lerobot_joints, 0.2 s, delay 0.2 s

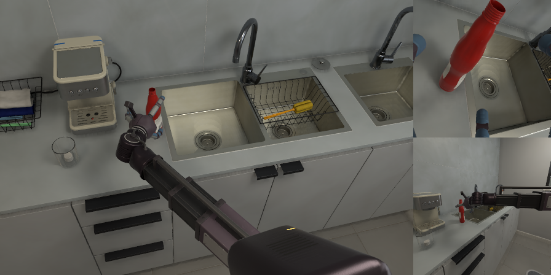R joints -31 90 93 -65 -58 166, 792 233 184, 86 -37 -36, -40 -92 0, 130, tips 0 -73 147, 63 36 147, -63 37 146. Torso joints 642. Camera -133 321 1140, 62 -20 -76, -25 -97 5
{"j1.pos": -31.4, "j2.pos": 90.2, "j3.pos": 93.0, "j4.pos": -64.9, "j5.pos": -57.6, "j6.pos": 165.9, "grip.pos": 92, "thumb_x.pos": 0.0, "thumb_y.pos": -73.1, "thumb_z.pos": 146.8, "index_x.pos": 63.3, "index_y.pos": 36.5, "index_z.pos": 146.5, "middle_x.pos": -63.2, "middle_y.pos": 36.7, "middle_z.pos": 146.4, "t1.pos": 642.1}

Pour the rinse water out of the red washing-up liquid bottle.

{"j1.pos": -31.4, "j2.pos": 90.3, "j3.pos": 93.1, "j4.pos": -64.8, "j5.pos": -57.6, "j6.pos": 165.9, "grip.pos": 92, "thumb_x.pos": 0.0, "thumb_y.pos": -72.5, "thumb_z.pos": 146.1, "index_x.pos": 63.5, "index_y.pos": 36.6, "index_z.pos": 146.4, "middle_x.pos": -63.7, "middle_y.pos": 36.7, "middle_z.pos": 146.2, "t1.pos": 594.2}
